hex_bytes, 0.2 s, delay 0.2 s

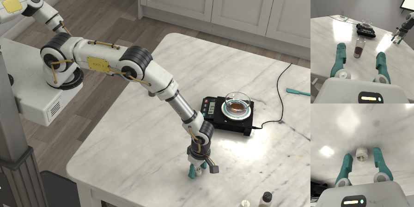R 165 1242 960, -1 100 0, -71 0 -70, 48. L -94 1156 1407, 95 5 -29, -29 0 -96, 72. Camera 1265, 1 69 72, 100 -1 0

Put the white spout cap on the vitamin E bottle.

801804807800800800BC6800800800800800800000
